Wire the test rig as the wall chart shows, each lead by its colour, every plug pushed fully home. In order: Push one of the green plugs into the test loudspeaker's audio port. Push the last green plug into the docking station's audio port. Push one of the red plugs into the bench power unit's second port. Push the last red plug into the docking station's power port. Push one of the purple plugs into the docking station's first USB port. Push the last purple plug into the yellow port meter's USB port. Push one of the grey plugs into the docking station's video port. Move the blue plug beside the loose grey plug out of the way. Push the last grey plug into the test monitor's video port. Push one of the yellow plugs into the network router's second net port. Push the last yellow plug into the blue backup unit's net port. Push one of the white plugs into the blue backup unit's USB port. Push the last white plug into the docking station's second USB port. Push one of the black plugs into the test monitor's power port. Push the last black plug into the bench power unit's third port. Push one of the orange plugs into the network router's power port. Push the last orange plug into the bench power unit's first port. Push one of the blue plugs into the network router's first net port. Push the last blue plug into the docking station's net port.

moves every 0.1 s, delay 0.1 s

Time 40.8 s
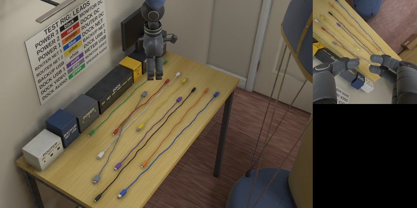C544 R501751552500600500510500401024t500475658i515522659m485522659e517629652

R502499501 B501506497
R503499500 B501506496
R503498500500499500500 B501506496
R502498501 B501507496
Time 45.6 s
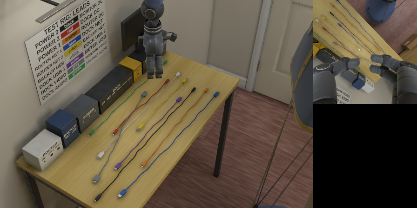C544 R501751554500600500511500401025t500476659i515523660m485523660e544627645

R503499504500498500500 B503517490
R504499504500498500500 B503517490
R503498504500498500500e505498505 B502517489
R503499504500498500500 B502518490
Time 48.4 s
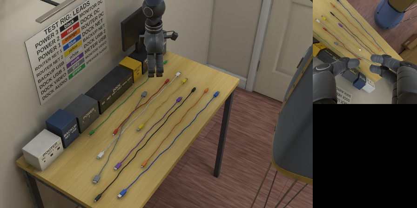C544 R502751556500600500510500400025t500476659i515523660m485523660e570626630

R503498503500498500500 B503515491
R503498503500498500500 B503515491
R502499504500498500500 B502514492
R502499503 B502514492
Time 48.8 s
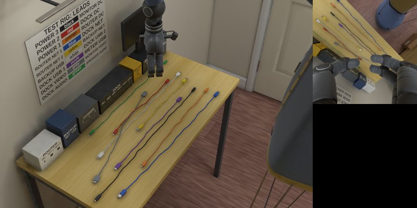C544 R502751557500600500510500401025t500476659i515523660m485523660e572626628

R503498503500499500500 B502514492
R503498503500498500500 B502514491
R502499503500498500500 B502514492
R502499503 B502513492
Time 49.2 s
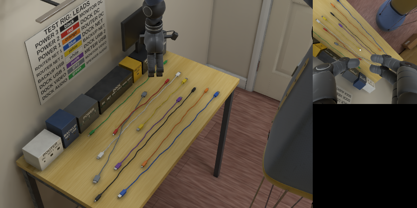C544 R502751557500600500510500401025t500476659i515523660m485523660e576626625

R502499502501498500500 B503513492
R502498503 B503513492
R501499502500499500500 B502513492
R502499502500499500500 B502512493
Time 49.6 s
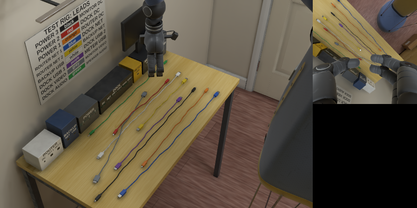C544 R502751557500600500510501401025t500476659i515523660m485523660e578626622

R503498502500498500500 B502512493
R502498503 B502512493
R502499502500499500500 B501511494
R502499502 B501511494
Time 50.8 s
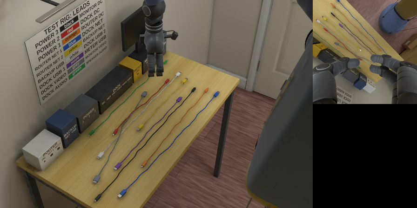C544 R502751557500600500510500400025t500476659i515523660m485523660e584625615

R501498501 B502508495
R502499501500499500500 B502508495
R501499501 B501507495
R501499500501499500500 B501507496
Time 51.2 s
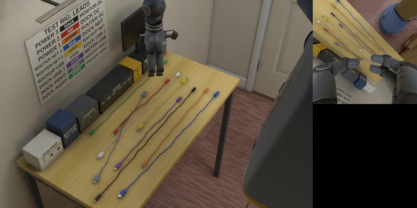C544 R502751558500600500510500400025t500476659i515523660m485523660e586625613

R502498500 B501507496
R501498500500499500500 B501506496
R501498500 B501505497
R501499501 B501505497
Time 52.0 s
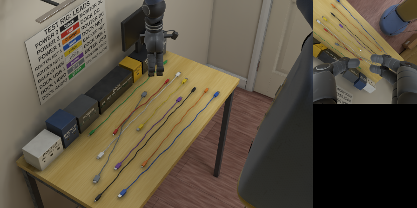C544 R503752558500600500510500400025t500476659i515523660m485523660e588626610

R501499500 B501503498
B500503498
B500503498
R501498498
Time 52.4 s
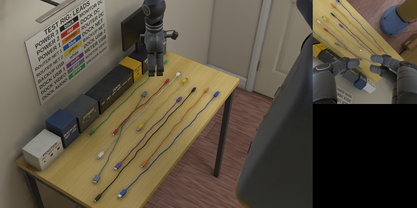C544 R503752558500600500509500400025t500476659i515523660m485523660e588626610

R501498498501499500500 B501501499
B501502499
R500499499
hold
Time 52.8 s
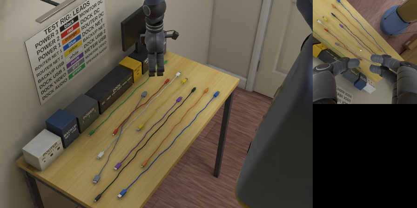C544 R503751558500600501510501400025t500476659i515523660m485523660e588626609

hold
hold
R502508513500503501500
R503517529500505502500
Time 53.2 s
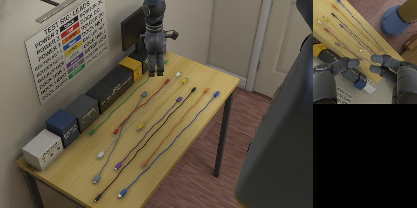C544 R503751558500600501510501400025t500476659i515523660m485523660e588626609

R505523540500506502500
R505525544500506502500e524520511
R505526545500506503500e523518509
R504524545501506503500
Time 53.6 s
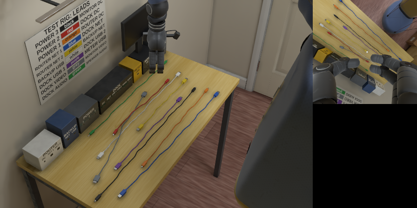C544 R505761575498600500501500400025t500476659i515523660m485523660e598633613

R504523545501506503500
R505524545501506503500
R505524546501506503500e518519506
R505523547501506503500e513515504
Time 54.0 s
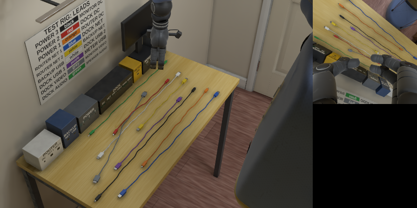C544 R507773595495600500492500400025t500476659i515523660m485523660e607641617

R504523547501506503500e515523505
R504522547501506503500e518532506
R506522547501507503500e513528504
R505521547502507503500e507518502
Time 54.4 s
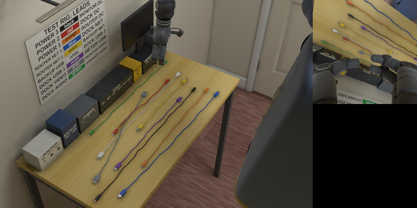C544 R509784617492600501483499401025t500476659i515523660m485523660e614651619

R504521547502506503500e502515501
R505521547502506503500
R505521548502506503500
R505522548501506502500
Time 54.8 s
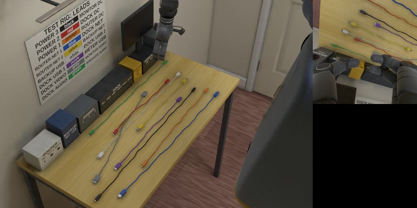C544 R511795639489599503474500404025t500476659i515523660m485523660e616657620

R504523546501506502500
R504524545502506503500e488519500
R504526544502506503500e485520498
R503527543502506503500
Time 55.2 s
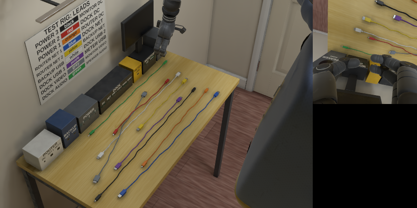C544 R514806660487599504465499406025t500476659i515523660m485523660e613665619

R504530541503506503500
R503532538503506503500
R502531529502506502500
R502526521502506502500
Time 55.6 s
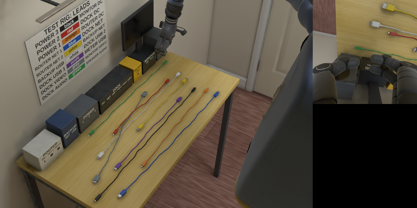C544 R516820679484598507457499410025t500476659i515523660m485523660e606676618

R501519513502505502500
R501511506502504502500
R499504501
hold
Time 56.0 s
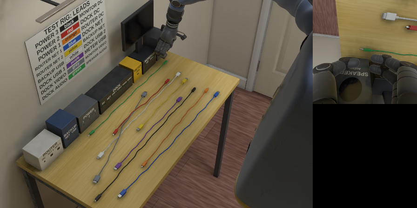C544 R517830687483598510450500413025t500476659i515523660m485523660e602684616

hold
hold
hold
hold
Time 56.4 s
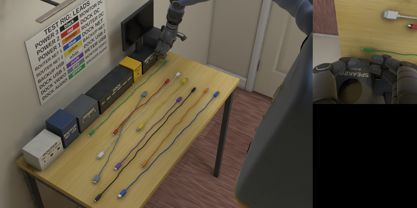C544 R516830687482598510450500414025t500476659i515523660m485523660e602685616

R500497498
hold
R500497498
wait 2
R507505503497501495500
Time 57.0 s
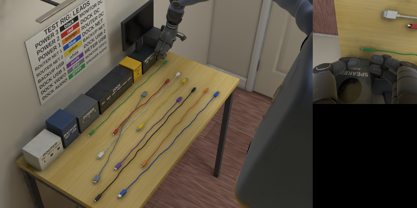C544 R516830687482598510450500414025t500476659i515523660m485523660e603684616

R513511506494503490500
R511514505494503489500
R509515504495502489500
R505512501496502492500
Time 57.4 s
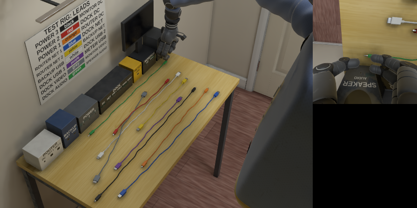C544 R521836689495600502447499415025t500476659i515523660m485523660e589691612

R502509497
R502507497
R503504497
R505501495
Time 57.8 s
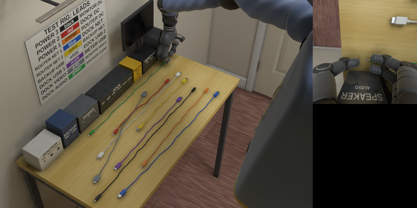C544 R521841690499600499446499416025t500476659i515523660m485523660e576701605

R511500492
R514499490
R514497490
R513497489
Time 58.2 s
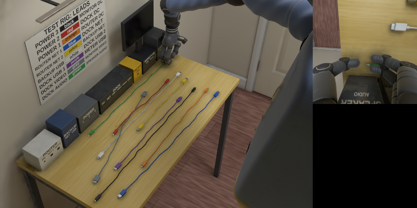C544 R525842687500600500446500416025t500476659i515523660m485523660e582698608

R513498489
R510497492
R503493497
R499489499e489500497
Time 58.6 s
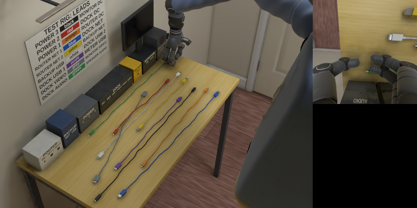C544 R529841684500600500446500416025t500476659i515523660m485523660e590694612

R499484499
R500484499
hold
hold
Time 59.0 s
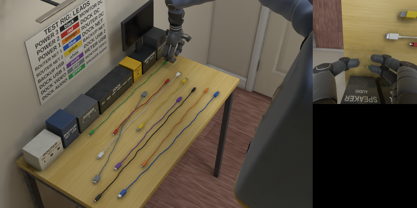C544 R529836685500600500446500416025t500476659i515523660m485523660e592689613

R501498498
hold
R500496498500504500500
R501492498501511501500
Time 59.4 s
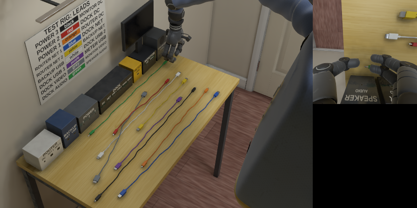C544 R529836685500600500445500417025t500476659i515523660m485523660e591689613

R501489497502516502500
R502487497502518502500
R500487497501518502500
R500487497501518502500
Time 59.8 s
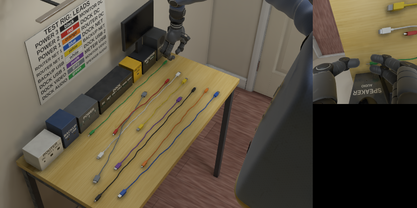C544 R529832684498600503426500432025t500476659i515523660m485523660e598687615

R500487497502518501500
R500487497502517501500
R499487496502517501500
R499487496502518501500e502500500
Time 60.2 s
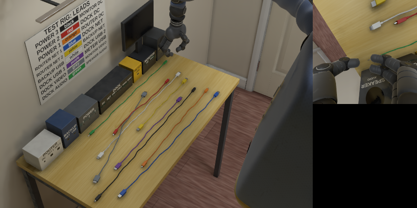C544 R528827684497600506411500455025t500476659i515523660m485523660e604686616

R498488495502518501500e501499499
R497488494502517501500
R497490493502517501500
R496493491502518500500
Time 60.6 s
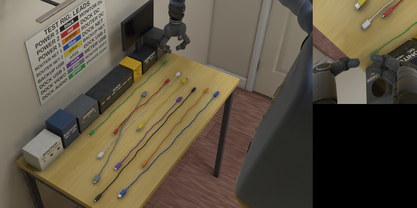C544 R527822682498599511402500480025t500476659i515523660m485523660e608684617

R495497490502518500500
R495502490502517500500
R498506491502517500500
R499508492502517500500
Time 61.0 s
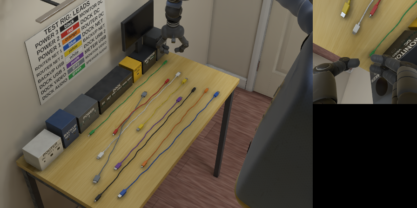C544 R525823679501599514400500508025t500476659i515523660m485523660e608685617

R500509493502517500500e485512496
R500509495503518499500
R499507496503518499500
R498506497502517499500
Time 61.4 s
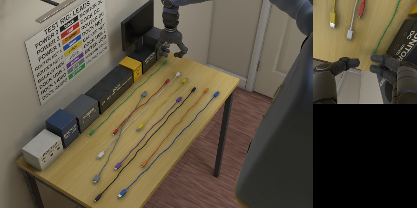C544 R525828677506598517406500534025t500476659i515523660m485523660e604689616

R497505499502515499500
R496503500502512499500
R497500501501508499500
hold
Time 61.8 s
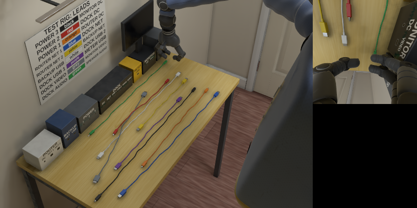C544 R524830677510598518415499553024t500476659i515523660m485521660e600694614

Rm500504500
hold
Rm500505501
R499498500499495499500m500506501
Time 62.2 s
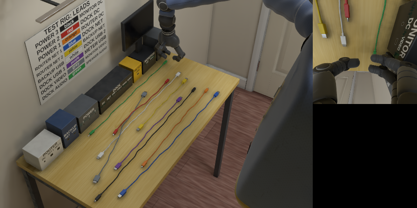C544 R524830677510598519416498555023t500476659i515523660m485520659e599694614

R500498499499488499500
R500497497499482498500m500506501
R499496497499480498500e499495500
R497496498499480499500e498495500
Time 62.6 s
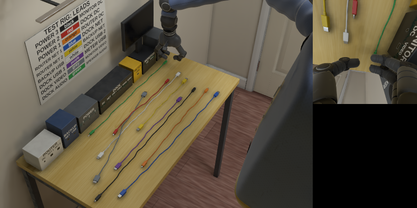C544 R524830677507598520407499538025t500476659i515523660m485524660e603693615

R497496499500480499500m500501500e497496501
R498497499500480499500m500498500
R498497500500480500500m500497500
R497497501500481501500
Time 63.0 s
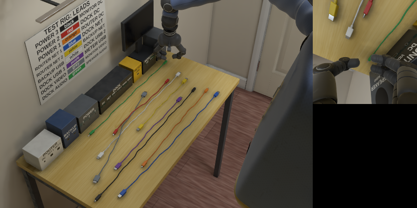C544 R523830677502598521400501508026t500476659i515523660m485525661e604689616

R496497501500481500500
R495497501500481500500
R494497501500481500500
R494498501500481500500
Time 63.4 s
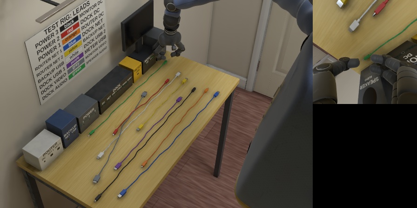C544 R520829679496598520402500479025t500476659i515523660m485523661e606687616

R495498501500481501500
R496497501500481501500e494498500
R497496501500481500500
R497496500500481500500
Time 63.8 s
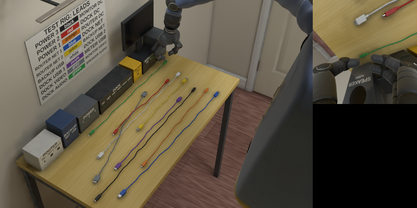C544 R518829680490598517413500451025t500476659i515523660m485523661e606685617

R498498500500481500500
R497497500500481501500
R497497499500481501500
R499497500500484500500
